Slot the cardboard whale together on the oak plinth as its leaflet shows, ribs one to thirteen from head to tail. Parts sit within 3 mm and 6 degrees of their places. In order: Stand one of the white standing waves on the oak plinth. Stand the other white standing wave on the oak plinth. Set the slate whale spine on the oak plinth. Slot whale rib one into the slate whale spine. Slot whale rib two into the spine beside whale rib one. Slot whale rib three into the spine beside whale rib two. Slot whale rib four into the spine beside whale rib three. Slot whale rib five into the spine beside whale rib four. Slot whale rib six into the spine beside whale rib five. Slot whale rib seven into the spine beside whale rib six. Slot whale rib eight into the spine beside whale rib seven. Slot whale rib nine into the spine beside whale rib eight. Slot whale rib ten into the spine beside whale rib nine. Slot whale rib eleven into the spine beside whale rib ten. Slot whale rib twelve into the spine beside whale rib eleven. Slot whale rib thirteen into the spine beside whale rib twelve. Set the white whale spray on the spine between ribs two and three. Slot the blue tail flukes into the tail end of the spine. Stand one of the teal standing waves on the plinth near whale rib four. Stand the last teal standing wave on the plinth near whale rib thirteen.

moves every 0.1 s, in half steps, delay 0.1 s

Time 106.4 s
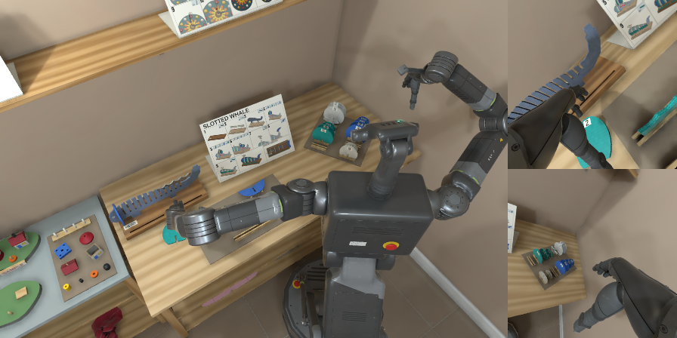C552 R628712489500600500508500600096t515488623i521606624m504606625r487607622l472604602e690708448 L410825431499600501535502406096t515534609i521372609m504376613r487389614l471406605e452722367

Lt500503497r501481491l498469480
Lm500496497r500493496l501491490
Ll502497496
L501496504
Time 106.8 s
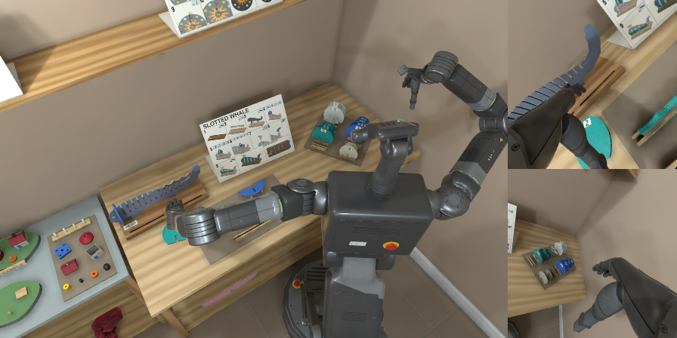C552 R628712489500600500508500600096t515488623i521606624m504606625r487607622l472604602e690708448 L410825431499600501535502406096t515536607i521370607m504370608r488369604l470377586e452722367

L499490509501498502500
L496486517501498504500
L494480524504496505500
L492476529506496504500
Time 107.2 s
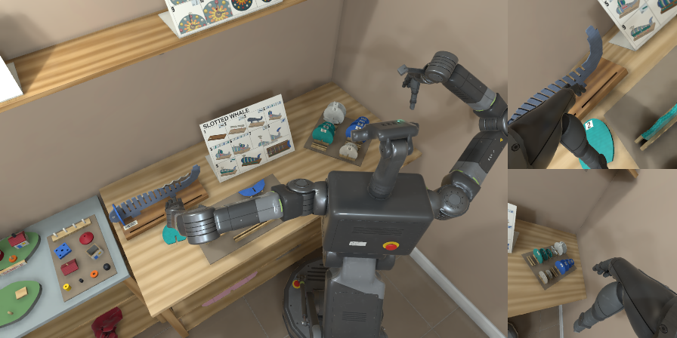C552 R628712489500600500508500600096t515488623i521606624m504606625r487607622l472604602e690708448 L409823434497600503536503407096t515536607i521370607m504369608r488369604l470376585e452721368

L490470534507494506500
L489466538507494506500
L489462545507492506500
L492460550507492506500
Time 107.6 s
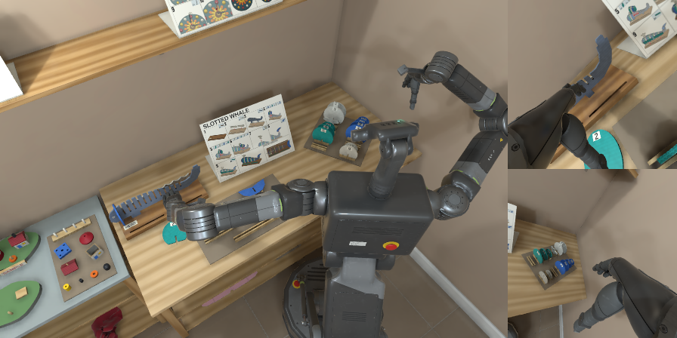C552 R628712489500600500508500600096t515488623i521606624m504606625r487607622l472604602e690708448 L406817441493600507540509409096t515536607i521370607m504369608r488369604l470376585e452718371

L494458556509490507500
L498456561509490507500
L501454564508490505500
L504456567508490505500
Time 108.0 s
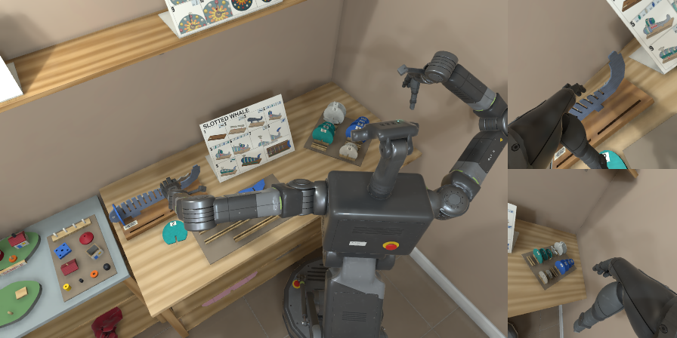C552 R628712489500600500508500600096t515488623i521606624m504606625r487607622l472604602e690708448 L405809453489599512545516412096t515536607i521370607m504369608r488369604l470376585e451713376

L509458567508488503500e497484531
L516462569507486502500e497488531
L525466572506486500500e497486537
L527474569503486501500e495488547
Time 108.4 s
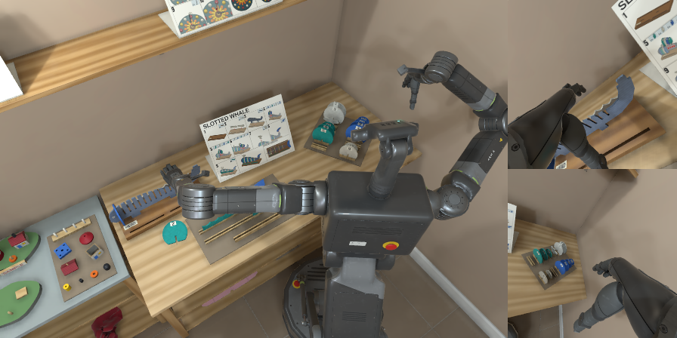C552 R628712490500600500508500600096t515488623i521606624m504606625r487607622l472604602e690709448 L407802466486598516553521418096t515536607i521370607m504369608r488369604l470376585e450710384

L516490564495490508500e492498552
L504510556482494520500e487514561
L498528544471496524500e485528568
L498542529464494523500e486536565
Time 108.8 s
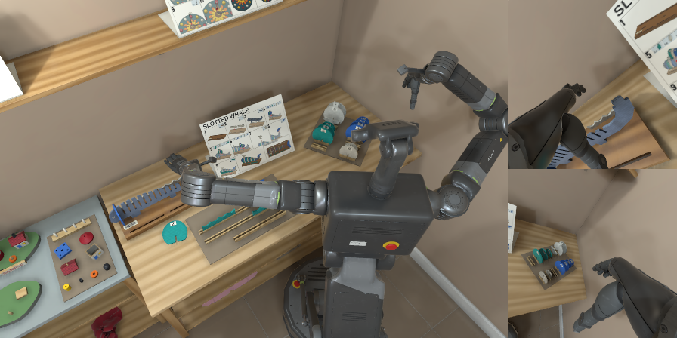C552 R628712490500600500508500600096t515488623i521606624m504606625r487607622l472604602e690708448 L408803477476597505555518418096t515536607i521370607m504369608r488369604l470376585e448711395

L504554511458492518500e487546561
L514564492454492513500e488554554
L523570472446492506500e490560547
L534578450441492497500e493562537
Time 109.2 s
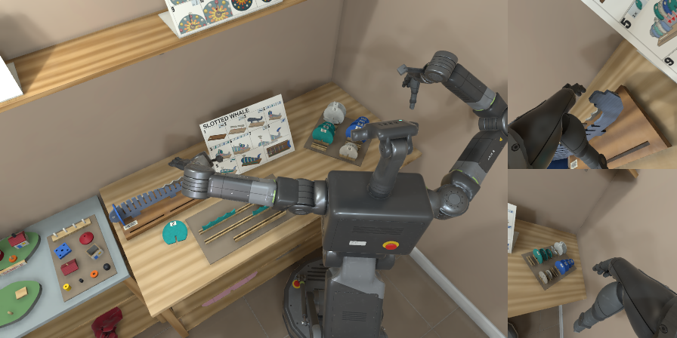C552 R628712490500600500508500600096t515488623i521606624m504606625r487607622l472604602e690709448 L410815475468591473559497419096t515536607i521370607m504369608r488369604l470376585e446721406

L546574435438494489500e494570528
L557562448444502483500e495570515
L565536492462516478500
L575520533478530476500
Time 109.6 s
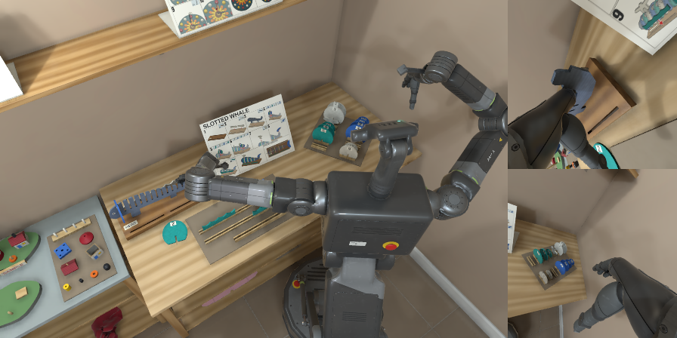C552 R628712489500600500508500600096t515488623i521606624m504606625r487607622l472604602e689709449 L415824465476580446560469426096t515536607i517368605m504369608r488369604l470376585e445730409

L578518552485538478500i504503502e499588492
L569510551487542482500i505504503e501596487
L550502536485540484500i506503502e504596477
L532486522491536486500i506502502e506586472
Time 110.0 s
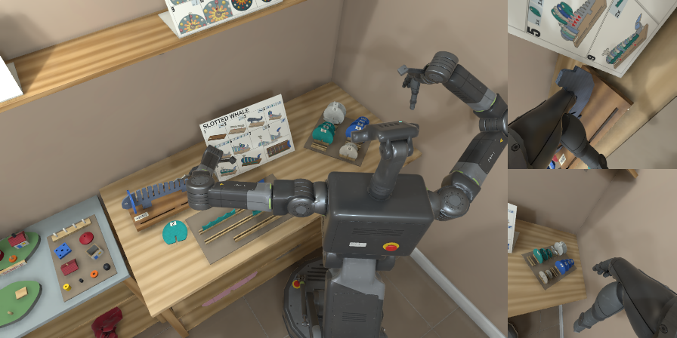C552 R628712490500600500508500600096t515488623i521606624m504606625r487607622l472604602e690709448 L428825476478583449536458417096t515536607i520371607m504369608r488369604l470376585e445743408

L518476513493532488500e510578475
L504464505498526488500i503500500e510560477
L494456502505522490500i501499500e508542477
L485454495507516491500i500499499e509538473
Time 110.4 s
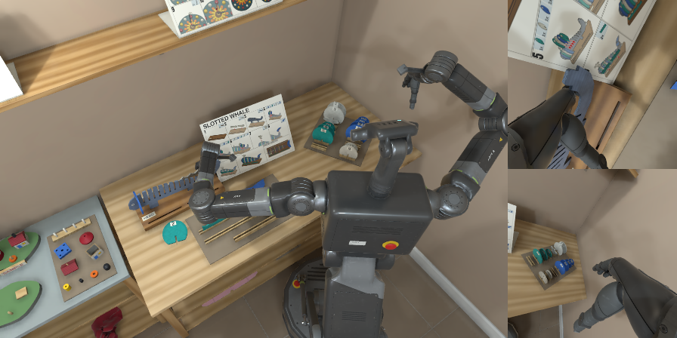C552 R628712490500600500508500600096t515488623i521606624m504606625r487607622l472604602e690708448 L429819477478585452517455412096t515536607i524372608m504369608r488369604l470376585e447757403

L475456484507514491500i498499499e510538470
L467458474509512490500e511536468
L462460463509508490500i498499500e512532465
L464458456512502491500i498499500e513526461
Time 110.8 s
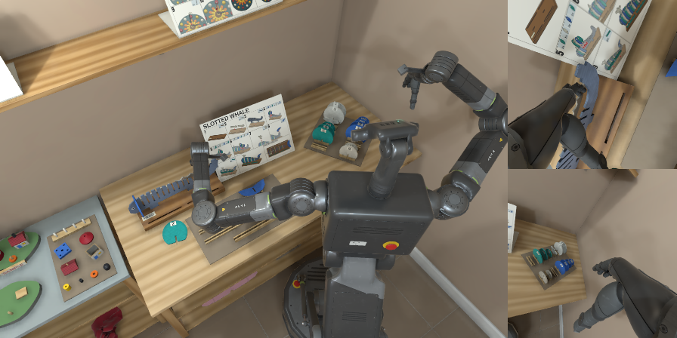C552 R628712490500600500508500600096t515488623i521606624m504606625r487607622l472604602e690709448 L424812474480589458507459409096t515536607i523371607m504369608r488369604l470376585e449762398

L468454455515496490500e510518460
L473450457517490489500e508510460
L475448456517488489500e507506463
L474446454516486492500e507504463
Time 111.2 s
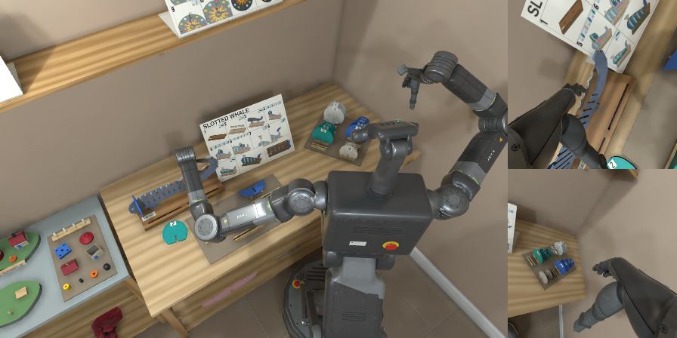C552 R628712490500600500508500600096t515488623i521606624m504606625r487607622l472604602e690708448 L417803464489595470509470405096t515536607i521370607m504369608r488369604l469376585e452767387

L474446450515488494500e508502460
L474444448515488494500e509500462
L475446445516488496500e509498462
L475446445514488497500e508496465
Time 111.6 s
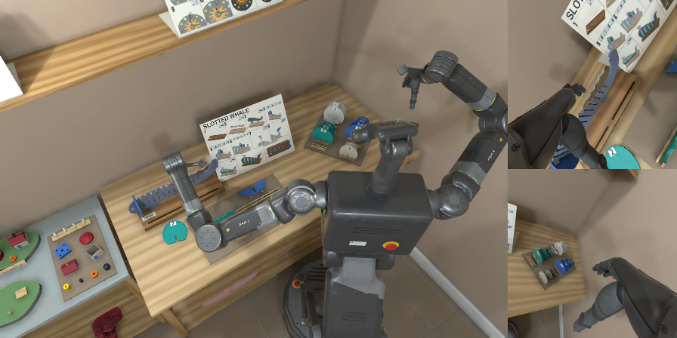C552 R628712490500600500508500600096t515488623i521606624m504606625r487607622l472604602e690708448 L412792454495598480516481403096t515536607i521370607m504369608r488369604l469376585e454768380

L477448447513490499500e508496465
L480448448513492499500e507494469
L484452448511492500500e509494469
L485452450510492503500e508494471
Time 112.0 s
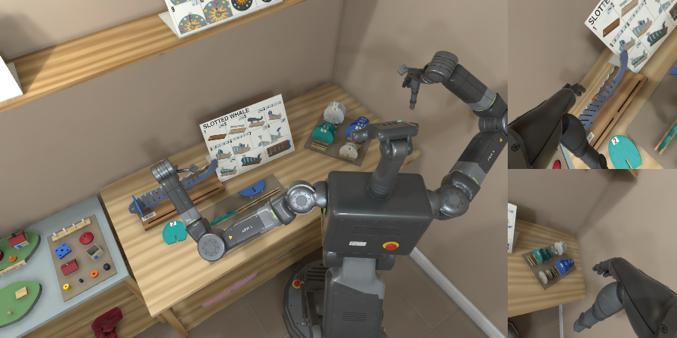C552 R628712489500600500508500600096t515488623i521606624m504606625r487607622l472604602e690708448 L407782444497599489522490403096t515536607i521370607m504369608r488369604l469376585e455767373

L487456454510492503500e507494474
L489458459510494503500e506492476
L492462462508494503500e507492478
L493466466505496502500e505492481
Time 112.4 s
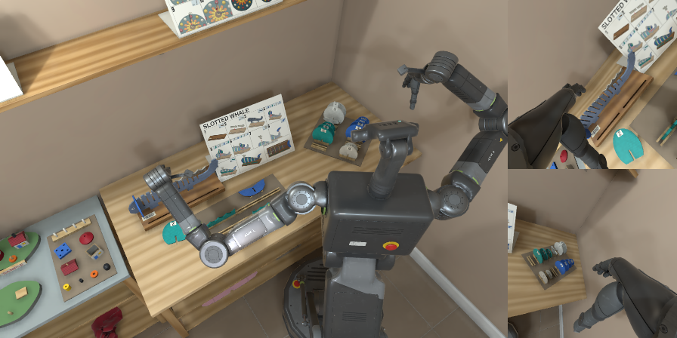C552 R628712489500600500508500600096t515488623i521606624m504606625r487607622l472604602e690708448 L405774435495600496526497404096t515536607i521370607m504369608r488369604l469376585e457766368

L496470472505496502500e505496485
L497474475503496503500e504496488
L499478481503496503500e503496490
L499482485e503498492
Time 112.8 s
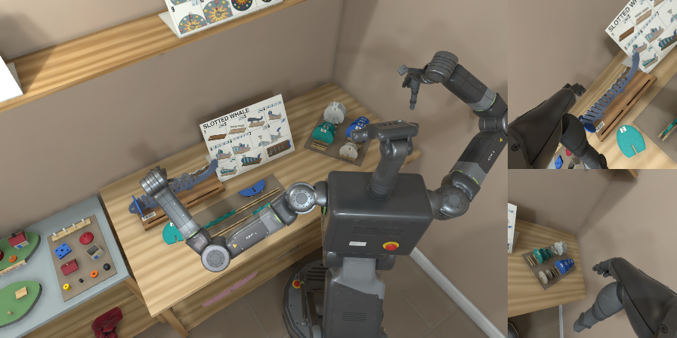C552 R628712489500600500508500600096t515488623i521606624m504606625r487607622l472604602e690708448 L403770430493600498529501404096t515536607i521370607m504369608r488369604l469376585e458765365

L501488491e500496496
L501494497500500500500
L503496501
hold
hold
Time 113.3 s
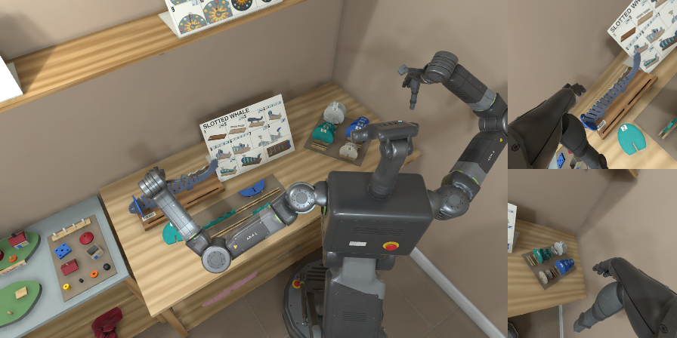C552 R628712489500600500508500600096t515488623i521606624m504606625r487607622l472604602e690709448 L403768429493600499529501404096t515536607i521370607m504369608r488369604l469376585e458765365

hold
L503504501t500495504i500506505m500505504r500505505l502505506
L501512502t500489509i500512510m500511509r500511509l502510510e503516507
L500524500t500488509i500513510m500512510r500512510l502511511e507530512
L501534502t500491507i500512509m500512509r500512509l501504504e510532509
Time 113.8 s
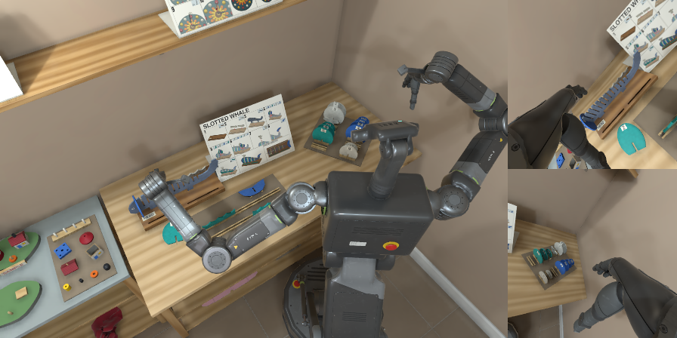C552 R628712489500600500508500600096t515488623i521606624m504606625r487607622l472604602e690709448 L403771428493600499529501404096t515527614i521380616m504379616r488378612l471385594e459767366

L498546501t500494504i500507505m500505504r500505504l500504504
L498554501t500496502m500505503r500505503
L497564499t500496502
L497570499t500503499i500503501m500503501
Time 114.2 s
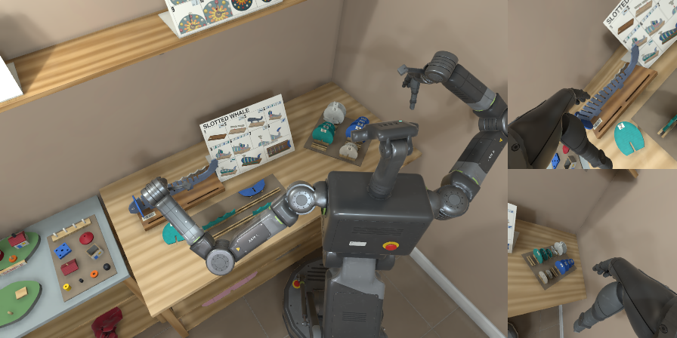C552 R628712489500600500508500600096t515488623i521606624m504606625r487607622l472604602e690709448 L402782428493600499529501404096t515520618i521387621m504386621r488385617l471389597e462773365

L498572501t500505497i500501499m500501500
L497572499t500499500i500500499
L496574500i500501500
L496574500501500502500t500492503i500503502m500502501
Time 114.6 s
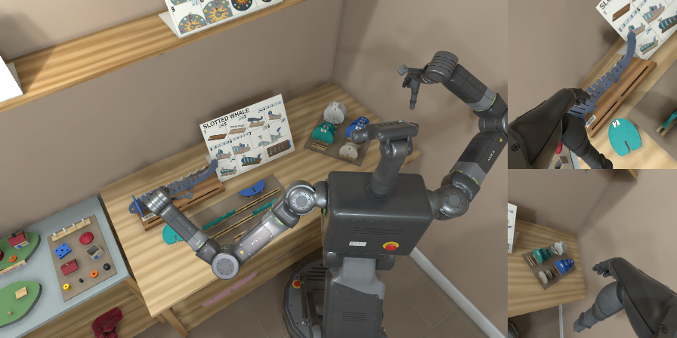C552 R628712489500600500508500600096t515488623i521606624m504606625r487607622l472604602e690709448 L401796428493600499529501404096t515521618i521388620m504387621r488386618l471389598e466779364

L498574501t500491503i500505502m500503501
L497572499t500502499i500498499m500499500
L497572499t500503499
L497572499
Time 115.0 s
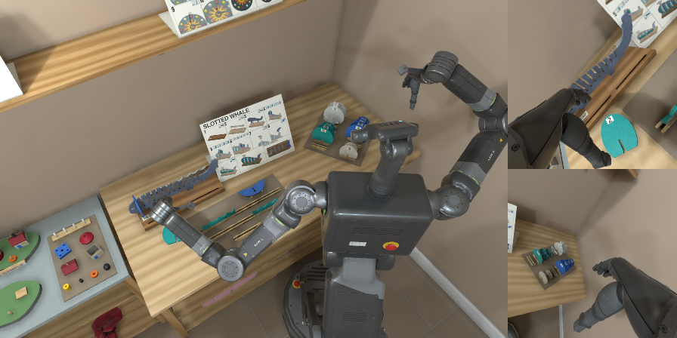C552 R628712489500600500508500600096t515488623i521606624m504606625r487607622l472604602e690709448 L400809427493600499529502404096t515517620i521390621m504388622r488386618l471389598e469783364

L497574499
L496572500
L498568501
L500558500
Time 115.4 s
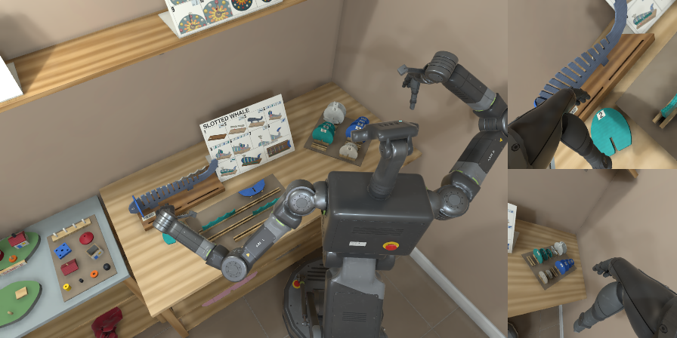C552 R628712489500600500508500600096t515488623i521606624m504606625r487607622l472604602e689709449 L399826427493600499529502404096t515519619i521388620m504387621r488386618l471389598e473789366

L500540500
L501526502
L503514501
L503508501
